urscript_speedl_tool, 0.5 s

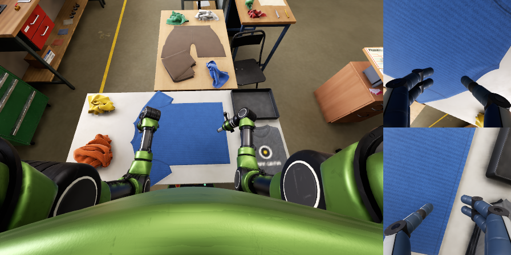R 225 909 391, -1 97 23, 92 -8 39, 52, tips 0 -35 145, 12 34 146, -12 34 146. L -266 876 376, 0 97 23, -89 10 -43, 51, tips 0 35 145, 12 -33 146, -12 -33 146. Base. Head -1 66. Camera 1016, 0 92 40, 100 0 0

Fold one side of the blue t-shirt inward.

speedl(in_tool([-0.083, -0.027, 0.007, 0.02, -0.06, 0.63]), a=5) # right
rq_move(149) # right
set_thumb([0.000, 0.000, 0.000]) # right
set_index([0.000, 0.000, 0.000]) # right
set_middle([0.000, 0.000, 0.000]) # right
speedl(in_tool([0.134, 0.052, 0.009, -0.01, 0.07, 0.60]), a=5) # left
rq_move(149) # left
set_thumb([0.000, 0.000, 0.000]) # left
set_index([0.000, 0.000, 0.000]) # left
set_middle([0.000, 0.000, 0.000]) # left
set_base([0.000, 0.000, 0.000])
set_head([0.00, 0.00])
